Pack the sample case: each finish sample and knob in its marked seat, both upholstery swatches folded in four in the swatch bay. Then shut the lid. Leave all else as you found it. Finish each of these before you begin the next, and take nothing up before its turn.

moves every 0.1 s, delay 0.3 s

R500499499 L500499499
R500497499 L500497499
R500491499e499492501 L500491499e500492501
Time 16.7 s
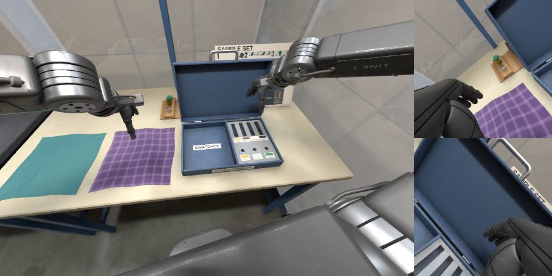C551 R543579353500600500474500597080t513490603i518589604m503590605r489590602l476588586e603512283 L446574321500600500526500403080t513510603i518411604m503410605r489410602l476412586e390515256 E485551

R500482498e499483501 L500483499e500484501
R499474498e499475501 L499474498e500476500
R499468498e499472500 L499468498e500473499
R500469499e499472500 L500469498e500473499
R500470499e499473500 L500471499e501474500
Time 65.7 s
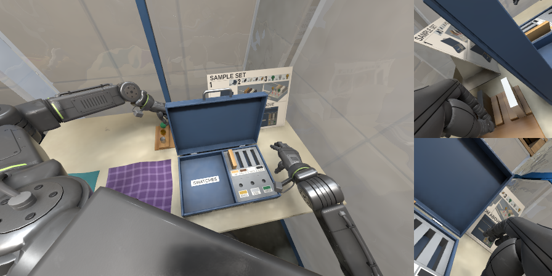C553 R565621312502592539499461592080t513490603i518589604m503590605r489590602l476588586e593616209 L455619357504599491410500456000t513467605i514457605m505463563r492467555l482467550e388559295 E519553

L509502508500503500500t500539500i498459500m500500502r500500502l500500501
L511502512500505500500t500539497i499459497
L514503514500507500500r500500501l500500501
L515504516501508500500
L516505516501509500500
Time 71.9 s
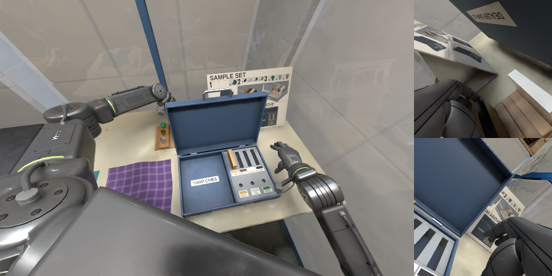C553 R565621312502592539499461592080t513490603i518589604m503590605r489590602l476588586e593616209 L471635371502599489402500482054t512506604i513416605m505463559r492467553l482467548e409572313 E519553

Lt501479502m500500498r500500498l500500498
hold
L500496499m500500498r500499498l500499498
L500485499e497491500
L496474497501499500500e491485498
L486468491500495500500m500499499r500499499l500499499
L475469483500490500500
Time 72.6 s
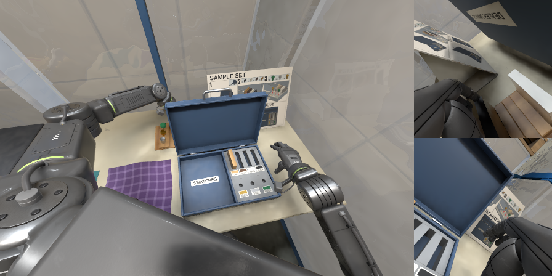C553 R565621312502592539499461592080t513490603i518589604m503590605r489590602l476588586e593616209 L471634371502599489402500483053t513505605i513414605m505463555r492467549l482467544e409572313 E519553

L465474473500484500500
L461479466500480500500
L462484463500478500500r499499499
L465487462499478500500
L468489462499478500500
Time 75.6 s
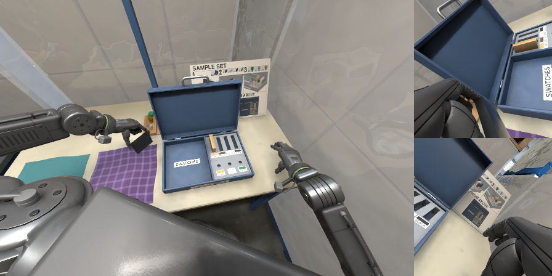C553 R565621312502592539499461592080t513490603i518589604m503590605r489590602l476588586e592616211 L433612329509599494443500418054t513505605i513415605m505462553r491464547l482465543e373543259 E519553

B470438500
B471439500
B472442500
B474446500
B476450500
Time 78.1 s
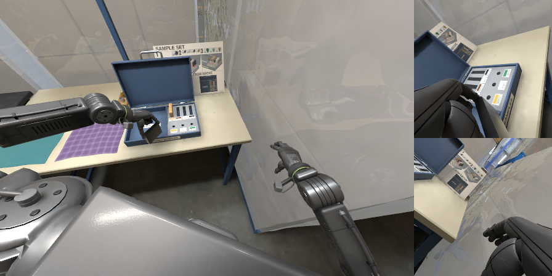C553 R565621312502592539499461592080t513490603i518589604m503590605r489590602l476588586e593616209 L442614345509599494454499411054t513505605i513415605m505462553r491464547l482465543e377549272 E519553

L534504555502479501500
L534505554502479501500e542520552
L534505554502479500500e546516549
L533506554501480500500
L532507554501481500500
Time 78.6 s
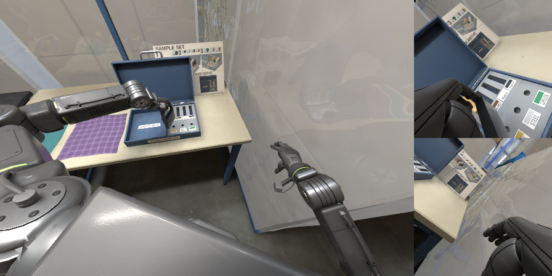C553 R565621312502592539499461592080t513490603i518589604m503590605r489590602l476588586e593616209 L456617370510599497481499402054t512505605i513415605m505462553r491464547l482465543e388560296 E519553

L532509553501483500500
L530512550501485501500
L525515540501489501500
L518516528501492501500
L510511515
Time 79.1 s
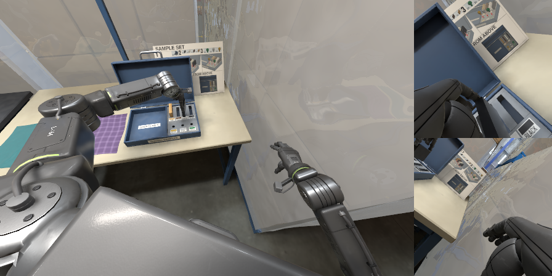C553 R565621312502592539499461592080t513490603i518589604m503590605r489590602l476588586e593616208 L469620393511599500509499400054t512505605i513414605m505462553r491464547l482465543e410567315 E519553

L503506506
hold
L499500499501500500500
hold
L500499499
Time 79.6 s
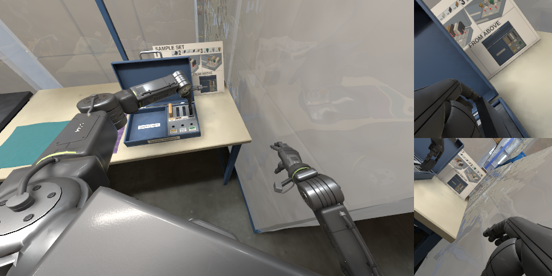C553 R565621312502592539499461592080t513490603i518589604m503590605r489590602l476588586e593616208 L475626403510599501518499402053t512504605i513415605m505462553r491464547l482465543e425571322 E519553

L500500499502499500500
L500501498504499500500t501486499i501513501r500499500
L499503498504499500500t501493499
L499504498503499500500
Lt502477493i501515495
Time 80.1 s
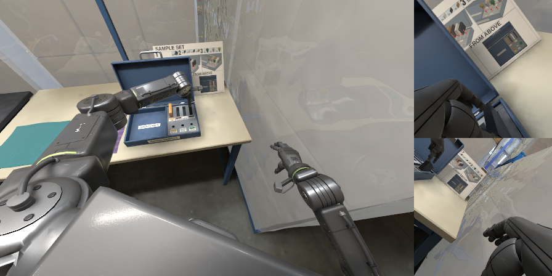C553 R565621312502592539499461592080t513490603i518589604m503590605r489590602l476588586e593616208 L475626403510599503518501402027t512487607i513433608m505462553r491464547l482465543e425571322 E519553

Lt502465490i503530489
L499502501
Lt501479494i501513495
L499501500t500486496i498503499
L499502501t500490498i497496502m500501502r500501502l500501502
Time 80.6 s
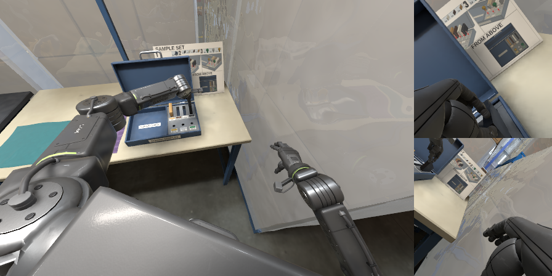C553 R565621312501592539499461592080t513490603i518589604m503590605r489590602l476588586e593616209 L475626403510599506519504402004t514474604i516452604m505462553r491464547l482465543e424572322 E519553

Lm500501503r500501503
hold
Lm500500503r500501502l501500502
Li500499500
hold
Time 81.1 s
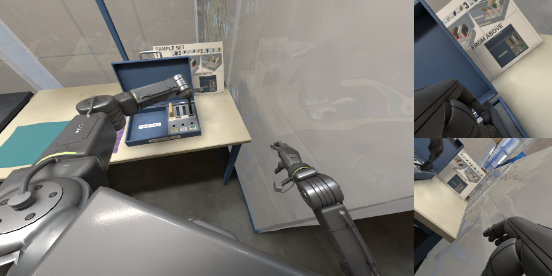C553 R565621312501592539499461592080t513490603i518589604m503590605r489590602l476588586e593616209 L475626403510599506519504402002t513473605i514454603m506463556r491465550l482466545e424572322 E519553

L498503501
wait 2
L497503504497499498500
L495502507493499496500
L492502512489498494500
L491502514486497493500
L491503513487497493500
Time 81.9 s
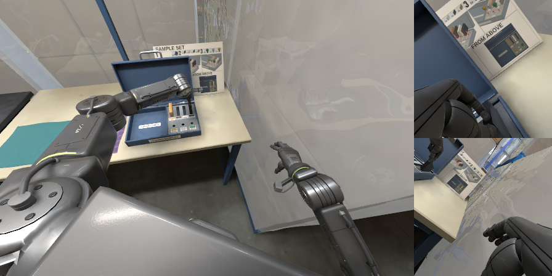C553 R565621312501592539499461592080t513490603i518589604m503590605r489590602l476588586e593616209 L475626403511599505520502402002t513473605i514454603m506463558r491465551l482466546e424572322 E519553

L493503509490498494500
L494503506494499496500
hold
L497503502
Lt500485496i500499501
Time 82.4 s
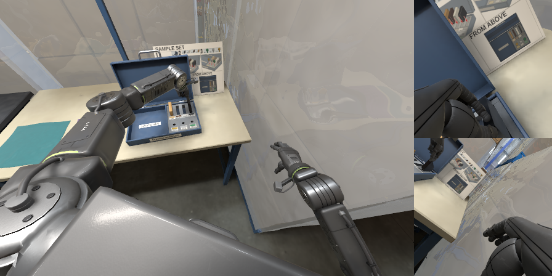C553 R565621312501592539499461592080t513490603i518589604m503590605r489590602l476588586e593616209 L473626407521597488522484404004t513476606i514456602m506463558r491465551l482466546e430571325 E519553

Lt500484495i500501500m500500499
Lt500483495r500500499l500500499
L499500500t500481494i500503499m500500498
hold
Lt501479493i501505498r500499498l500500499
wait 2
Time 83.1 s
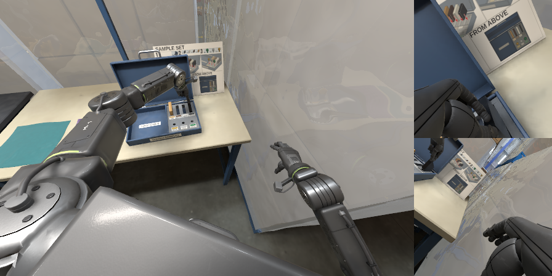C553 R565621312501592539499461592080t513490603i518589604m503590605r489590602l476588586e593616209 L473625408522597487522482404003t513475606i514456602m506463556r492466550l482466545e432571325 E519553

Lm500500499l500499499
hold
Lt501484494i500500501
Lt500492497i499494502m500500502r500500502l501501502
Lt499503499i498485504m500502504r500501504l500501503
Lt499509500i497481504m500500506r500503504l500501503
Lt499509500i498482504r500502503
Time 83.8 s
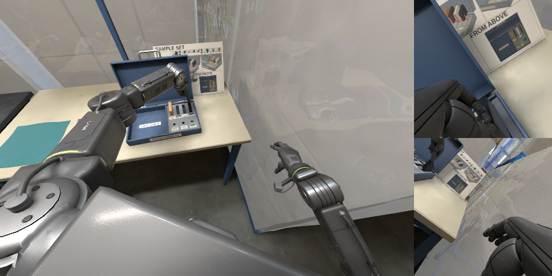C553 R565621312501592539499461592080t513490603i518589604m503590605r489590602l476588586e593616209 L473625408522597487522482404000t514472605i515460601m506463555r492465549l482465544e432571325 E519553

Lt499507500i498488502m500499503r500501503l500500501
Li499496501l500500501
Lt500499500i500501500m500500501r500499502l501501503
L500496496501501500500t500498500
L501491491501505501500
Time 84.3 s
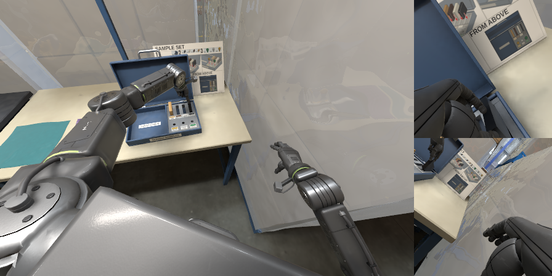C553 R565621312502592539499461592080t513490603i518589604m503590605r489590602l476588586e593616208 L473626407522597487522482404019t512482605i512438606m506463561r492467554l481466547e432571324 E519553

L502487488503510502500i500501499
L502488490504515504500
L502492495505519504500
L502495499506521505500
L502497500506522505500
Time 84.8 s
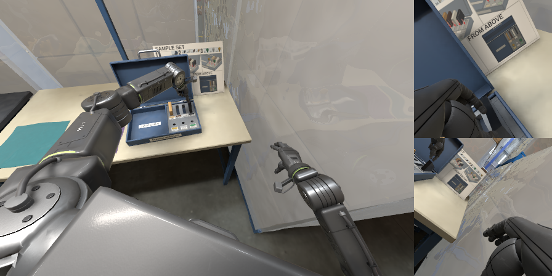C553 R565621312501592539499461592080t513490603i518589604m503590605r489590602l476588586e593616208 L473623405519597487515484402017t513481604i513440605m506463562r492466556l482467550e428570323 E519553

L501498500506522505500
L501498500506522504500
L501498500507522504500
L501498500507522505500
L502498500507522505500
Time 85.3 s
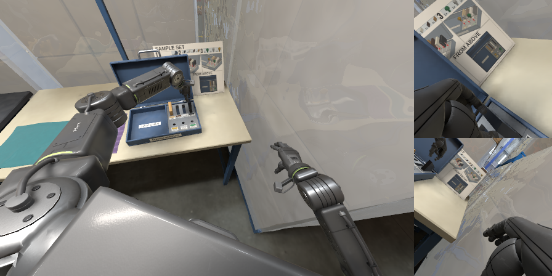C553 R565621312502592539499461592080t513490603i518589604m503590605r489590602l476588586e593616208 L473622405508599491485493401017t513481605i512440605m506463562r492466556l482467550e425570322 E519553

L501498500506522505500
L501499500506522505500
L501499500506523504500
L501500500507523504500
L500500501507523505500
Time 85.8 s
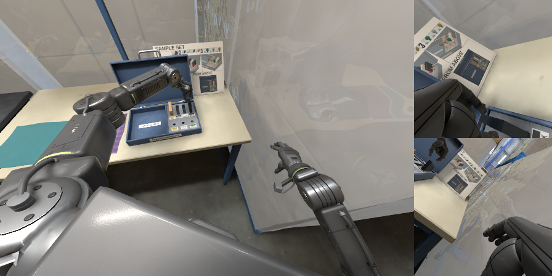C553 R565621312502592539499461592080t513490603i518589604m503590605r489590602l476588586e593616208 L474621406499600500454500411017t513481605i512440605m506463562r492466556l482467550e424571322 E519553

L500501501507522505500
L500502501506522505500
L500503501506522505500e508501502
L500504501506522505500
L499504501507522505500
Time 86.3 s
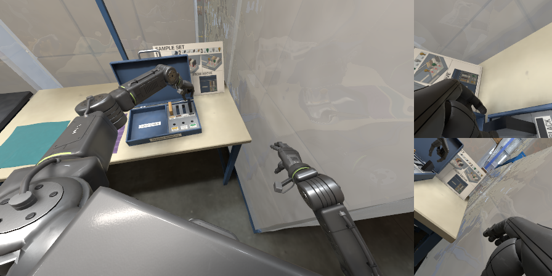C553 R565621312502592539499461592080t513490603i518589604m503590605r489590602l476588586e593616208 L474622407494599511427503432017t513481605i512440605m506463562r492466556l482467550e424572321 E519553

L499503501507522505500
L499503501506521505500
L499503501505519504500
L500502500504515503500
L500501500503510502500
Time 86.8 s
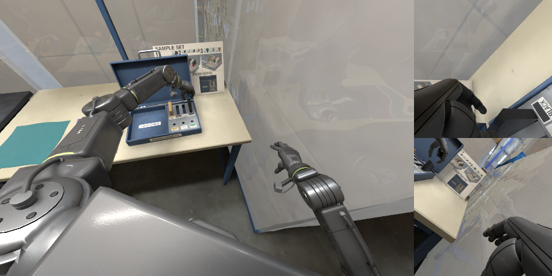C553 R565621312502592539499461592080t513490603i518589604m503590605r489590602l476588586e593616208 L474623408493597522408502460017t513481605i512440605m506463562r492466556l482467550e428573322 E519553

L500500499
hold
hold
hold
L500507498
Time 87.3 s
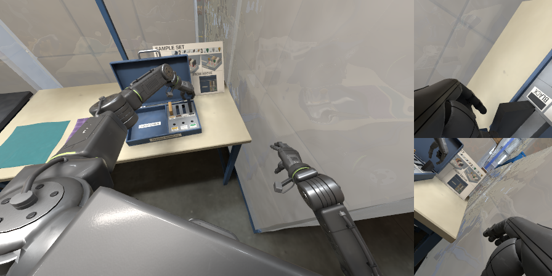C553 R565621312502592539499461592080t513490603i518589604m503590605r489590602l476588586e593616208 L473624409493596528403500477017t513481605i512440605m506463562r492466556l482467550e432573323 E519553

L500514498
L500518498
L500516498
L500511498
hold
hold
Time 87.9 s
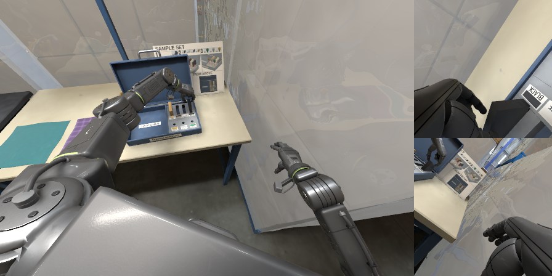C553 R565621312502592539499461592080t513490603i518589604m503590605r489590602l476588586e593616208 L473629409493596528403500477017t513481605i512440605m506463562r492466556l482467550e433575323 E519553

L500499498
hold
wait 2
Lt500495500i500504500
hold
Lt500495500i500504500
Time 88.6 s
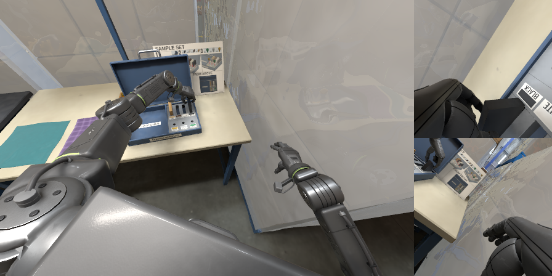C553 R565621312502592539499461592080t513490603i518589604m503590605r489590602l476588586e593616208 L474631409493596528403500477017t513481605i512440605m506463562r492466556l482467550e434576323 E519553

Lt500496500i500504500
Lt500496500i500504500
Lt500496500i500504500
Lt500496500i501504500
Lt500499500i500501500
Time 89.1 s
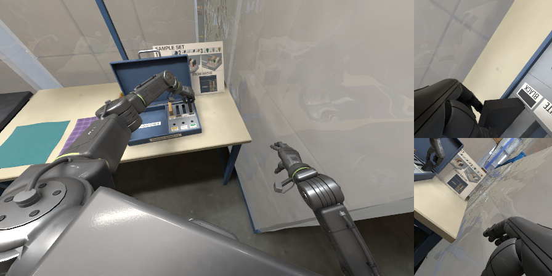C553 R565621312502592539499461592080t513490603i518589604m503590605r489590602l476588586e593616208 L473631409493596528403500477008t513475605i513445605m506463562r492466556l482467550e434576323 E519553

Lt501494498i501506498r500500499l500500499
Lt501488496i502512496m500500497r500500497l500500498
Lt502484494i503516494
Ll501500498
Lm500500497r500500498l501499498
Lt501485495r500500498
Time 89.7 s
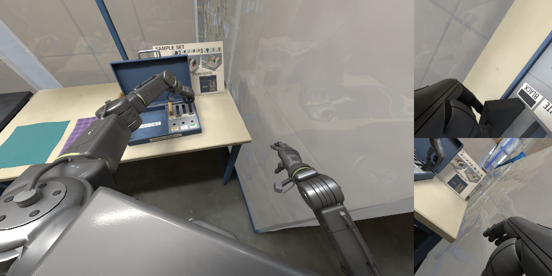C553 R565621312502592539499461592080t513490603i518589604m503590605r489590602l476588586e593616208 L473631409493596528403500477004t513472604i513448605m506463561r492466554l482467549e434576323 E519553

Li502516494m500500497r500500498l500500498
Lm500500497r500500498l500500498
hold
Lm500500498r500500498l500500498
L500498499501500500500
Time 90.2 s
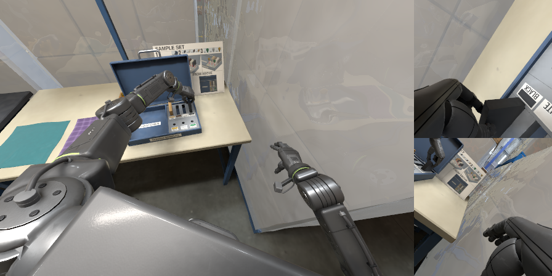C553 R565621312502592539499461592080t513490603i518589604m503590605r489590602l476588586e593616208 L474631409493596528403500477003t513471604i514448605m506463556r492466551l482467546e434576323 E519553

L500496499503500501500m500499498r500499498l500499499
L500494498506499502500
L500493496510499503500
L500493495513500503500
L501494493514500503500e473498490
L502494492515500503500r499499499l500499499e475498491
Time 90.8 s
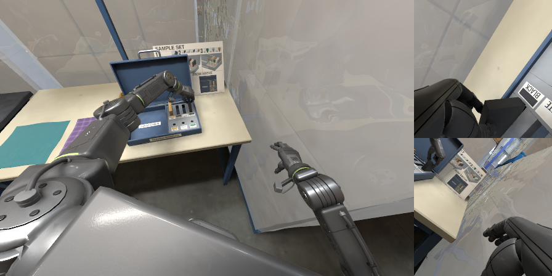C553 R565621312501592539499461592080t513490603i518589604m503590605r489590602l476588586e593616208 L473630409492595531403500476003t513471604i514448605m506462553r492466548l482466544e432576322 E519553

L503495491515500503500
L503496491513500503500
L502497492511500502500
L502498494508500502500
hold
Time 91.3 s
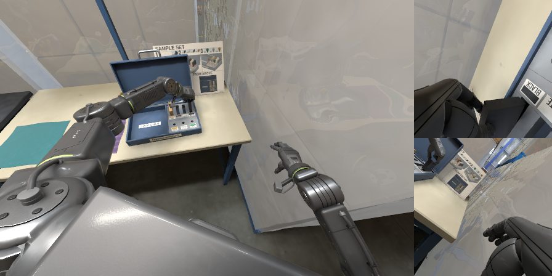C553 R565621312501592539499461592080t513490603i518589604m503590605r489590602l476588586e593616208 L474628407487586550403500475003t513471604i514448605m506462553r491465547l482465543e420576318 E519553

hold
L500499498
hold
hold
hold
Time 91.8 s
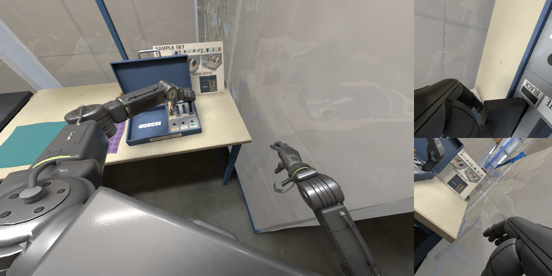C553 R565621312502592539499461592080t513490603i518589604m503590605r489590602l476588586e593616208 L474627406485580559403500475003t513471604i514448605m506462553r491465547l482465543e416576316 E519553

L499500499502500499500
L498501500504499499500t503485494r500499500
L498503500505499498500
L499504500
L500505500
L500506499501500500500
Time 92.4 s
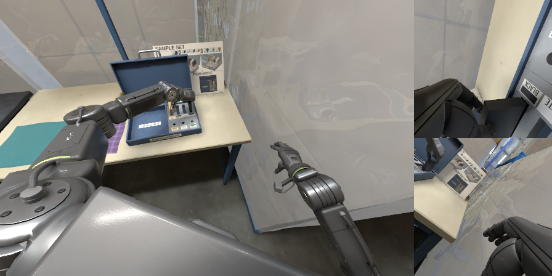C553 R565621312502592539499461592080t513490603i518589604m503590605r489590602l476588586e593616208 L474627406485579560403501475003t513471604i514448605m506462553r491464547l482465543e416577316 E519553

L500508499
L499509499
L499509500
L499507499
L499507499
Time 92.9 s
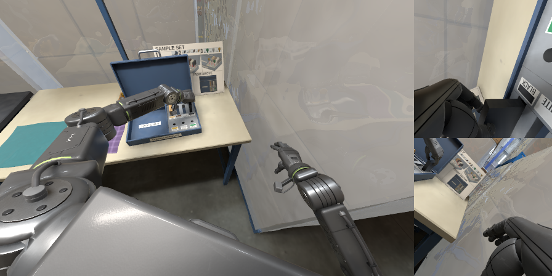C553 R565621312502592539499461592080t513490603i518589604m503590605r489590602l476588586e593616209 L474629407486577563403503475003t514471604i514448605m506462553r491464547l482465543e416578316 E519553

L499507500
L499508500t501486495
L499499500
L499498500
hold
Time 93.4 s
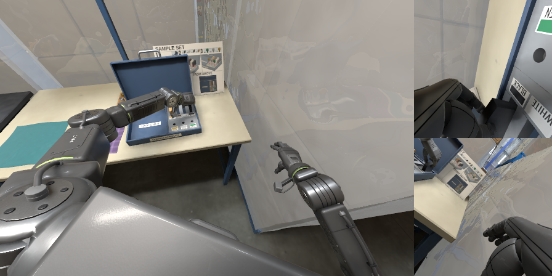C553 R565621312501592539499461592080t513490603i518589604m503590605r489590602l476588586e593616209 L474633407486577563403503475003t515471604i514448605m506462553r491464547l482465543e416580316 E519553

hold
hold
hold
L500492500
L500485500
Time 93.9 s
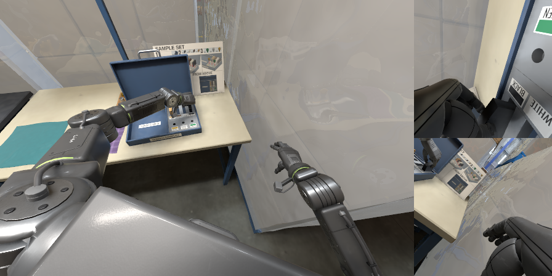C553 R565621312502592539499461592080t513490603i518589604m503590605r489590602l476588586e593616209 L474633406486577563403503475003t514471604i514448605m506462553r491464547l482465543e416580315 E519553

L500481499
L500482498
L500488498
L500493499
hold
